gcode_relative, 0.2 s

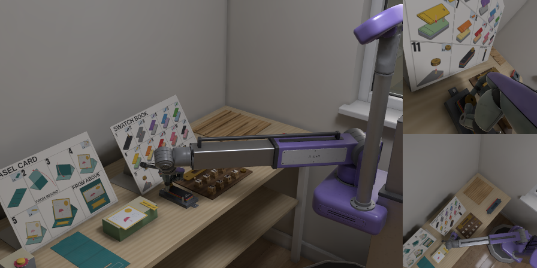R 634 456 33, 1 0 -100, 37 -93 0, 3, tips 18 31 103, 18 66 105, 7 32 73, -8 29 66, -17 31 59. Base. Camera -493 1775 1135, 53 -72 -45, -81 -59 0

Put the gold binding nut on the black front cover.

G91 G1 X0.6 Y0.8 Z-0.1 A0.2 B-0.2 C-8.8 S0.2
M100 (thumb) 0.4 -1.2 0.3
M100 (index) -0.4 2.1 0.9
